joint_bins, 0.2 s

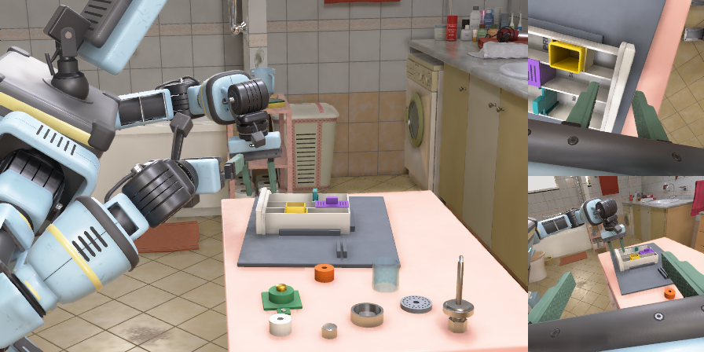R joints -6 67 59 133 -30 53 -55, 353 -285 283, 35 93 -7, 93 -35 9, 110. L joints 120 36 -80 107 -93 97 -32, 505 145 101, 11 -1 -99, -97 22 -11, 44. Torso joints 369. Base. Camera 286 -1466 603, 13 95 -28, 99 -15 -2

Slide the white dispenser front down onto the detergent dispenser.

128 128 128 128 128 128 128 255 132 136 133 146 114 120 136 101 128 128 128 128
